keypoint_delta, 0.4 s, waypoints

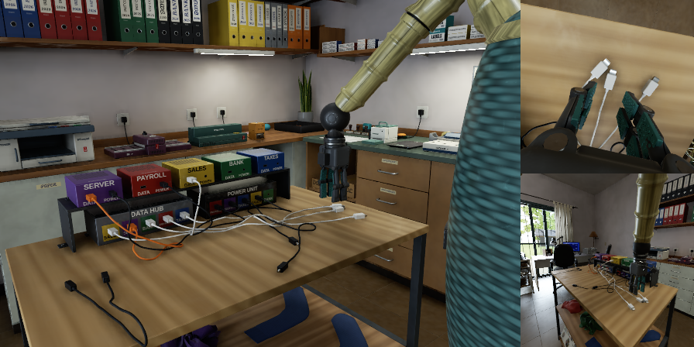R 215 336 1162, -1 100 -1, 48 -1 -88, 46. Base. Camera 398, -1 23 97, 100 2 0

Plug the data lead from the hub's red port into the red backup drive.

R494535497509500488493500516 B500500500
